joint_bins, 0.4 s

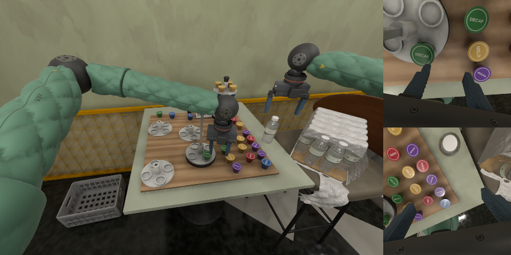R joints 97 54 -86 106 -84 98 -127, 754 -286 242, 0 0 -100, 0 -100 0, 110. L joints 100 26 -103 117 95 -78 87, 618 -39 104, -2 0 -100, -4 -100 0, 54. Torso joints 541. Base. Camera 150 10 566, 80 11 -59, 14 -99 0

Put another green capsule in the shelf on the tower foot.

128 128 128 128 128 128 128 255 116 114 135 86 174 108 89 126 127 128 128 128
